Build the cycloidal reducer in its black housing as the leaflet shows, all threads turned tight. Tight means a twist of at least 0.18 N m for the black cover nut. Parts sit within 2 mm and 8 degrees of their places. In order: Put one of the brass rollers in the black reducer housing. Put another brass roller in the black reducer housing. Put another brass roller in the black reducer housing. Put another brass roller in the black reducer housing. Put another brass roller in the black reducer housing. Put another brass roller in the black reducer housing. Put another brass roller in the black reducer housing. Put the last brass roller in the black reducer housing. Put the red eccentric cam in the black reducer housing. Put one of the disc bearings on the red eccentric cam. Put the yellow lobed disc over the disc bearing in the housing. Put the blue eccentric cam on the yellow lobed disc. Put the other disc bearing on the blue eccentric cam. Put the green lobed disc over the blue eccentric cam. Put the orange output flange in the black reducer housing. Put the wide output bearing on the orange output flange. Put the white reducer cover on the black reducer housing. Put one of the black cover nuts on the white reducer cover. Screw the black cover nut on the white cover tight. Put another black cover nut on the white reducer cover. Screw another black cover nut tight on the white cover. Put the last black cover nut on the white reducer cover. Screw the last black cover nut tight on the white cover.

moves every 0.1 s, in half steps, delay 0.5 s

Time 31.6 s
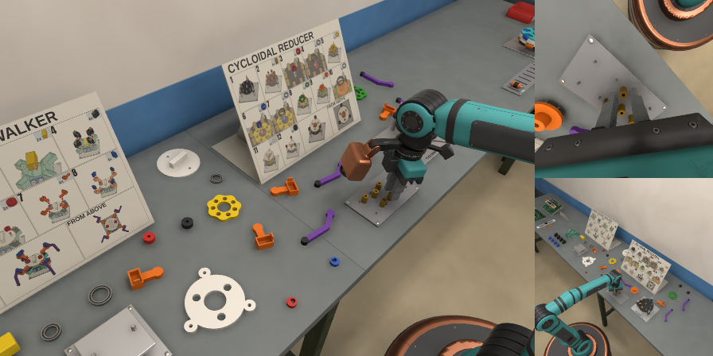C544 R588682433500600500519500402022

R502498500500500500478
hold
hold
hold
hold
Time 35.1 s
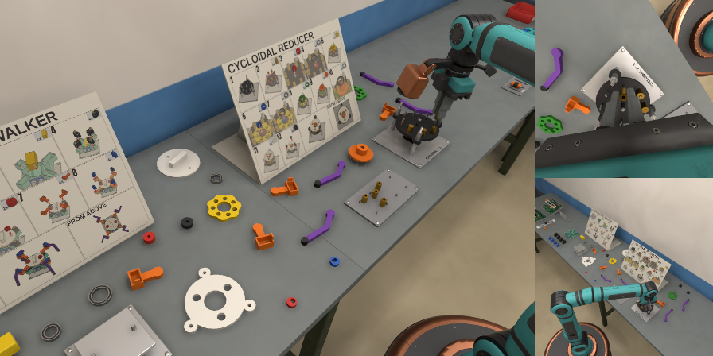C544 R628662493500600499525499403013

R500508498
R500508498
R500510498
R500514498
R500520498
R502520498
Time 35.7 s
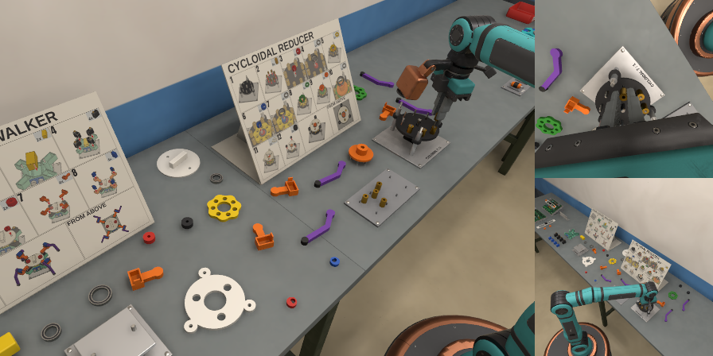C544 R628664493500600499525499403013

R502518498
R502512498
R502508498
hold
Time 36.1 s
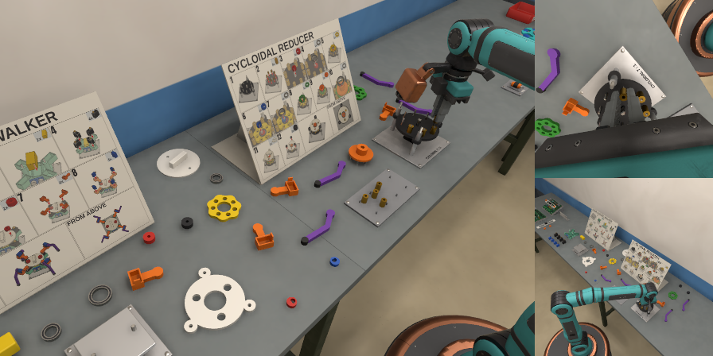C544 R628666493500600499525499403013

hold
hold
R502500498500500500510
R502500498500500500509
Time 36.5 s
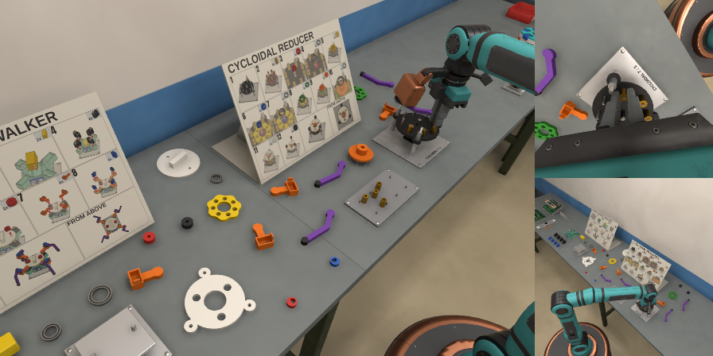C544 R628669493500600499525499403013

hold
hold
hold
hold
R500478498
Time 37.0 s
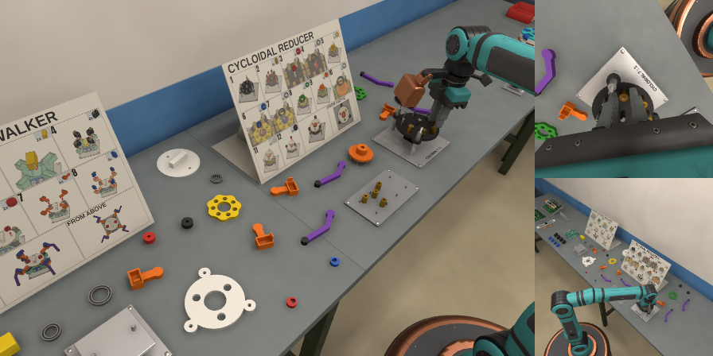C544 R628669493500600499525499403022

R500458498
R498432496
R494420490
R480428476
R463446457500498500500
R439470431
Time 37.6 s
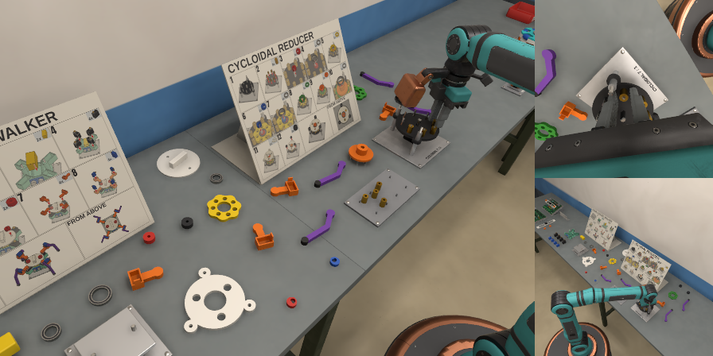C544 R629666493500600499525499403022

R420492411500496500500
R404510390500496500500
R394524380500496500500
R388532374500496500500
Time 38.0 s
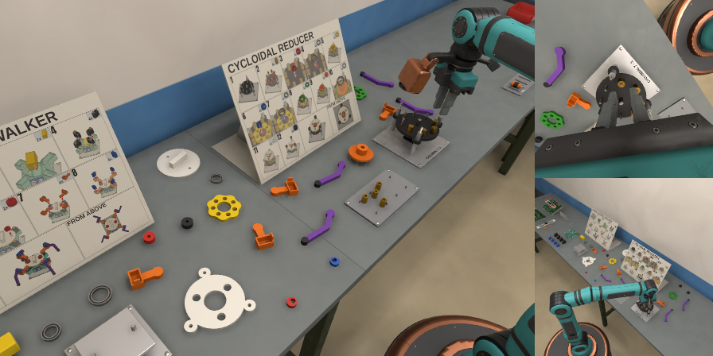C544 R626656490500600499525499403022

R386538372500494502500
R388542374
R394548378500496502500
R406554394500496502500
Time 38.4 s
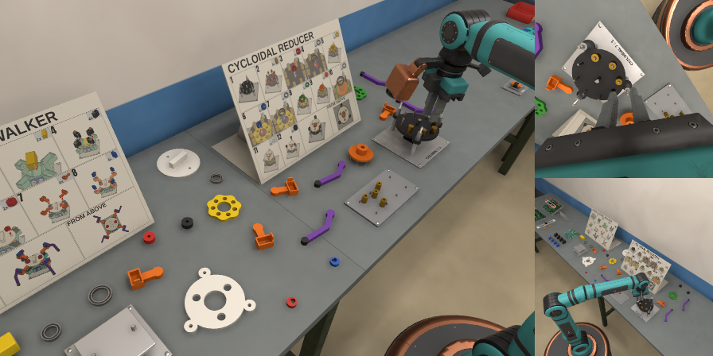C544 R609657471500600500527500404022

R424560413
R447560439
R469554461
R484538482
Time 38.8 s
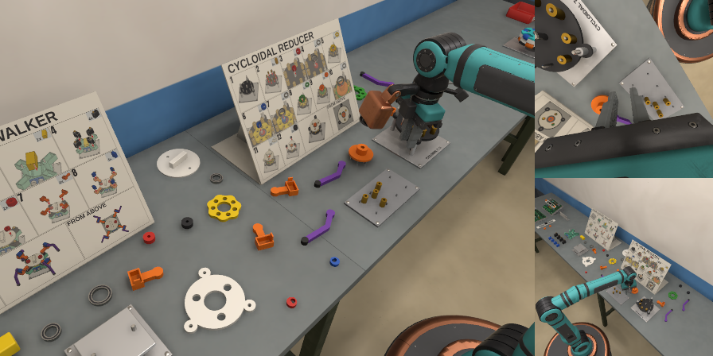C544 R591664452501600500530500405022

hold
hold
hold
R502498498
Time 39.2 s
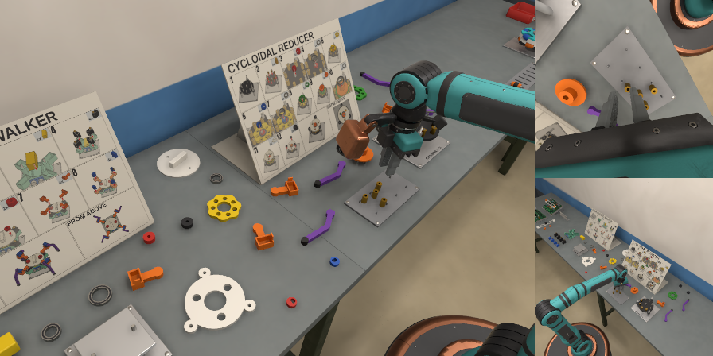C544 R583673442500600501531500405022

hold
hold
R500504498
R500512498
R500522498
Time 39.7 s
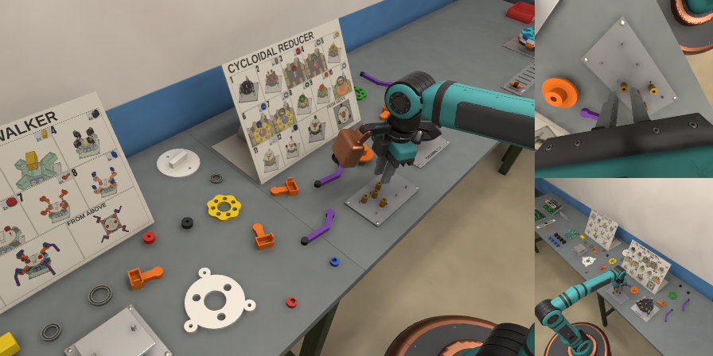C544 R582675441500600500531500405022

R502526498
R502526498
R502524498
R500518500
R502514498
hold
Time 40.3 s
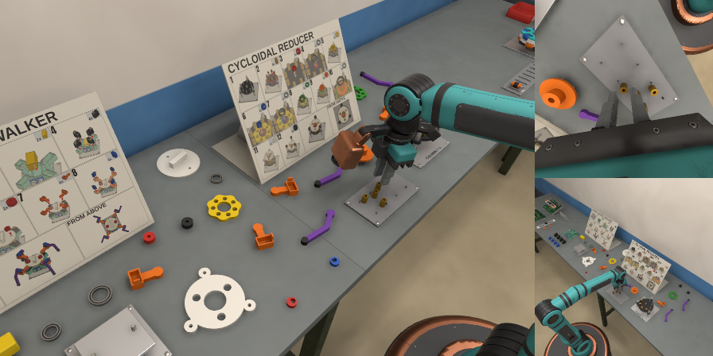C544 R582678441500600500531500405022

R502502498
hold
hold
R500498500500500500478
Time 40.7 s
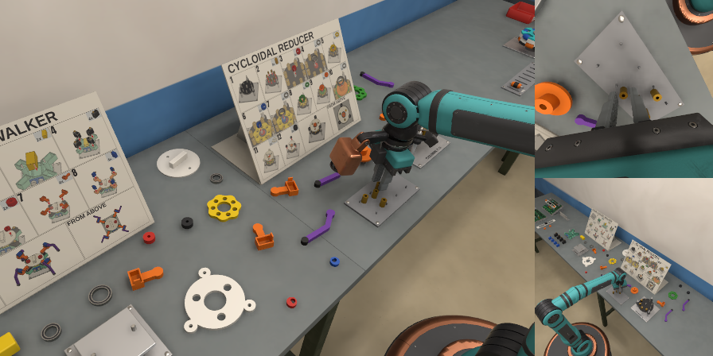C544 R582682441500600500531500405022

hold
hold
hold
R502498498
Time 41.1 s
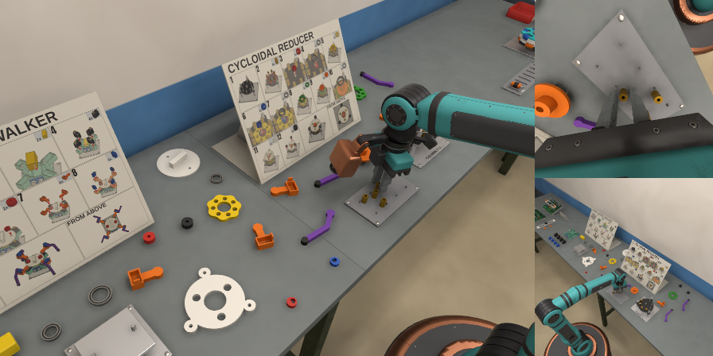C544 R582682441500600500531500405022

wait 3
R502480498
R502460500
R504432502
R508414506500504500500
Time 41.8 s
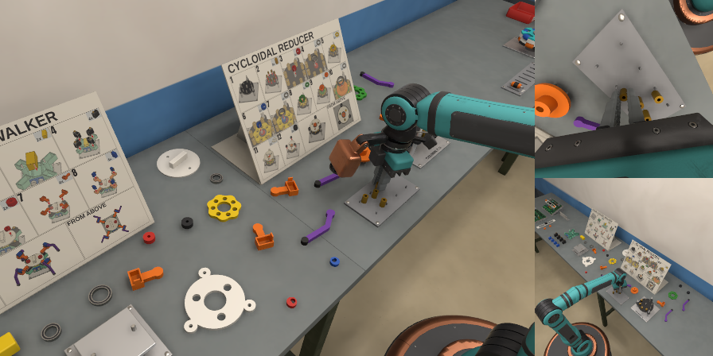C544 R582683441500600500531500405013

R520410524500508500500
R535418545500514500500
R555430573500520500500
R572438597500528498500
R586446616500534498500
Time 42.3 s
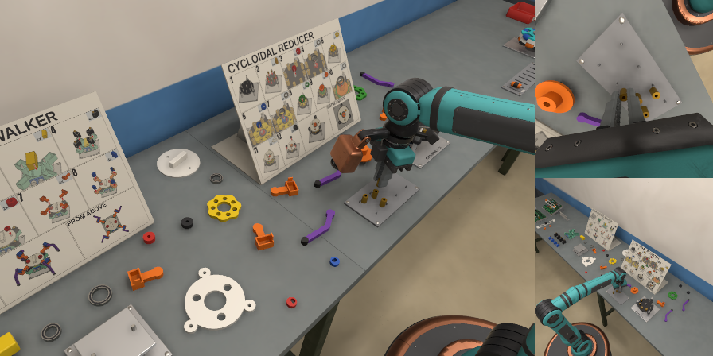C544 R582676442500600500531500405013

R596454628500538498500
R600460634500540498500
R602462636502540498500
R602466636502540498500
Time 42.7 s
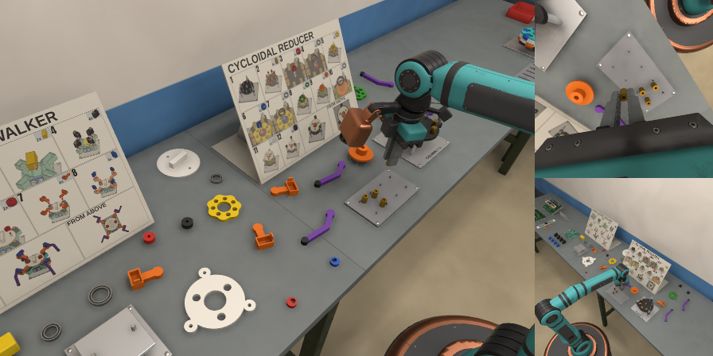C544 R590662452499600499521500402013

R600470632502538498500
R592484622502532498500
R580502605502526498500
R561526579502520498500
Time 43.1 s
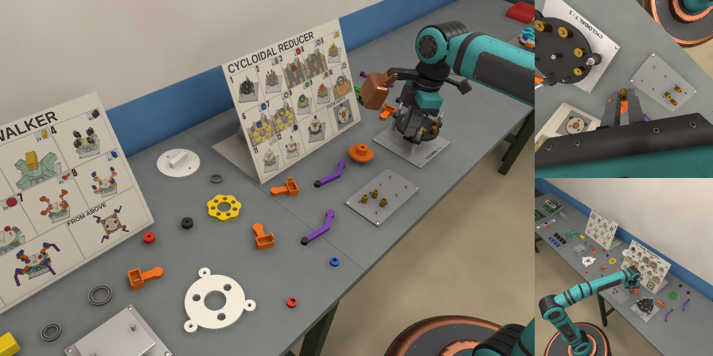C544 R603655470499600499502499400013

R541544553502514498500
R522556528
R510554510500504500500
R502538502
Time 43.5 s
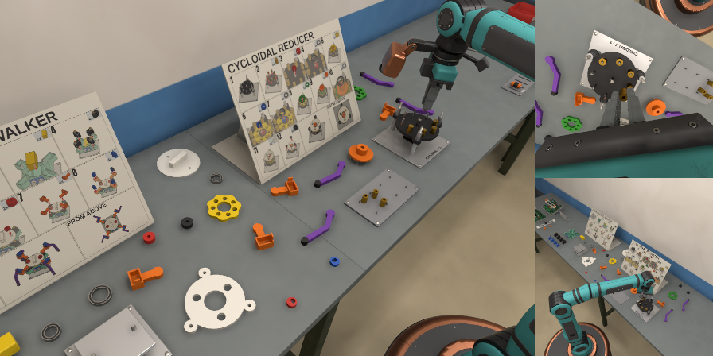C544 R620652493499600499480499402013

R500520498
hold
hold
hold
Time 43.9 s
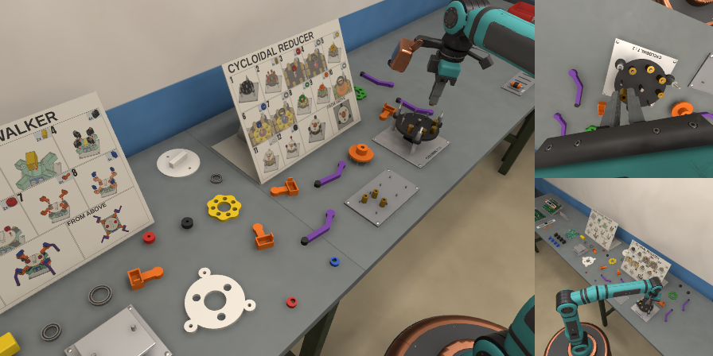C544 R625660501500600500474500404013

R500500498
R500504498
R500506498
R500508498
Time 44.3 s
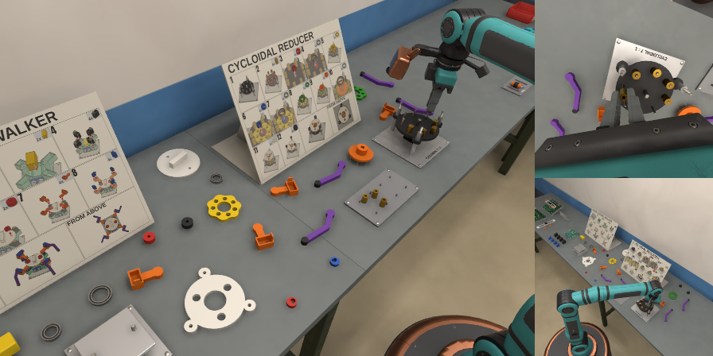C544 R625662501500600500473499404013

R500508498
R500510498
R500516498
R500520498
R502520500
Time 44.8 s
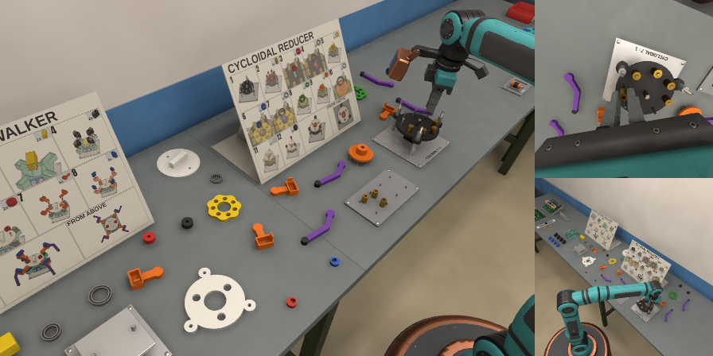C544 R625664501500600500473499404013

R502518500
R502512500
R502508500
hold
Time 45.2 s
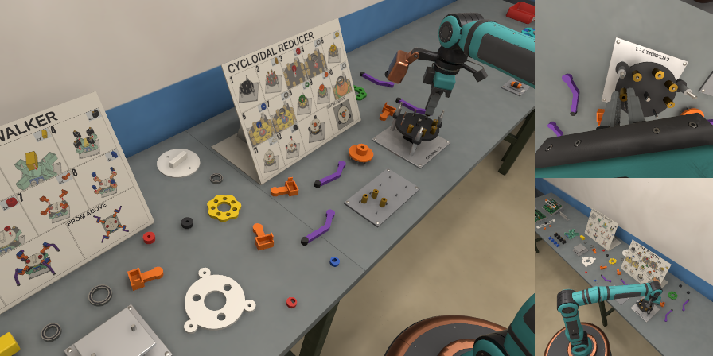C544 R625667501500600499473499404013

hold
hold
R502500500502500500510
R502500500502500500509
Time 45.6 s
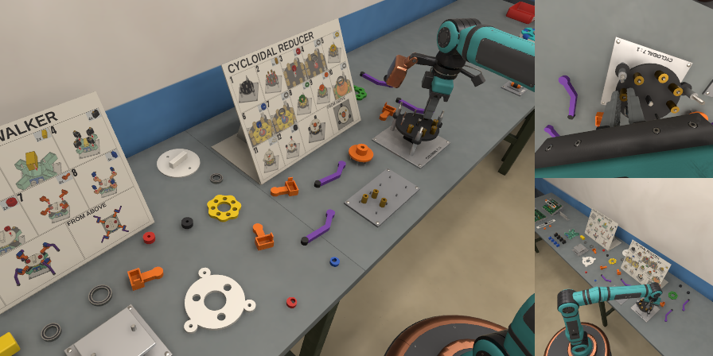C544 R625669501500600499473499404013

hold
R500496496500500500500
hold
hold
R500498498
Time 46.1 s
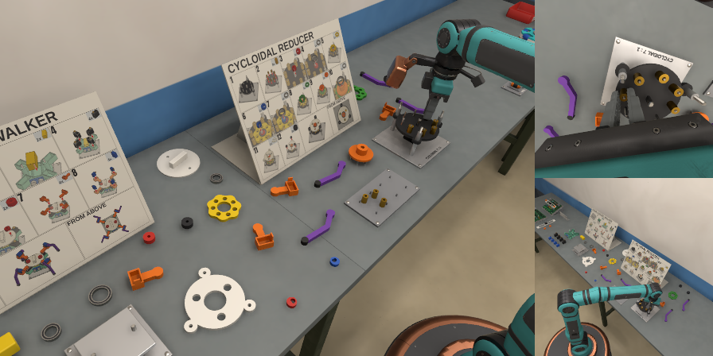C544 R625669501500600500473500404023

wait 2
R500480498
R500460498
R498434496
R494420490
R482424476
